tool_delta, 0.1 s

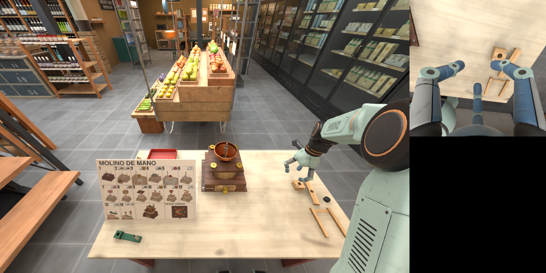R 441 566 380, 0 100 0, 94 0 -33, 54, tips 0 -36 146, 31 18 147, -29 17 146. Base. Head 0 41. Camera 717, 0 66 75, 100 0 0

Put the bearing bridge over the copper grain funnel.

R504548526499500492501t500500500i500500500m499502501 B500500500
